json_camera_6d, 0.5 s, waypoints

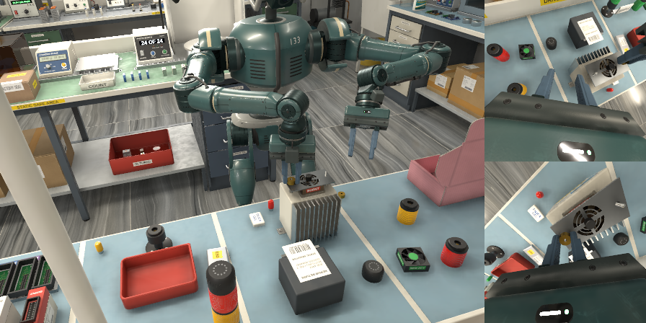R 129 44 951, 5 83 55, 99 2 -13, 21. L 313 -21 952, -18 98 -10, -94 -14 31, 41. Base. Camera 756, -5 -83 -55
{"right": {"position": [0.129, 0.044, 0.951], "rotation": [0.121, -0.553, 0.824, 0.991, 0.022, -0.130], "gripper": 0.021}, "left": {"position": [0.313, -0.021, 0.952], "rotation": [-0.286, -0.149, -0.947, -0.942, -0.137, 0.306], "gripper": 0.041}, "base": [0.000, 0.000, 0.000]}

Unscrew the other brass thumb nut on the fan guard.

{"right": {"position": [0.129, 0.044, 0.951], "rotation": [-0.758, -0.329, 0.563, 0.650, -0.451, 0.612], "gripper": 0.036}, "left": {"position": [0.313, -0.022, 0.952], "rotation": [-0.286, -0.149, -0.947, -0.942, -0.137, 0.306], "gripper": 0.041}, "base": [0.000, 0.000, 0.000]}
